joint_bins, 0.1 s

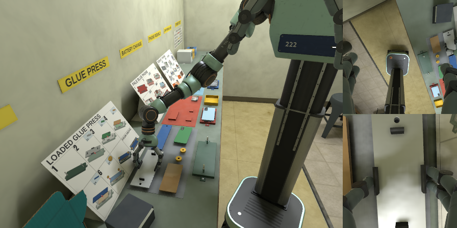R joints 21 28 49 42 -60 40, 551 -460 28, 31 14 -94, 42 -91 0, 84, tips 0 -50 146, 12 50 147, -12 51 147. L joints 105 -23 11 6 -115 115, 623 -15 591, 0 0 -100, 0 -100 0, 126, tips 0 75 145, 12 -74 147, -12 -74 147. Torso joints 870. Base. Camera 953 44 663, -65 -56 -51, -63 78 -5

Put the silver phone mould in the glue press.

128 128 128 128 128 128 156 128 124 128 128 131 128 128 131 128 128 128 129 128 128 128 255 128 128 128 128 128 128 128 128 128 128 128 128 128
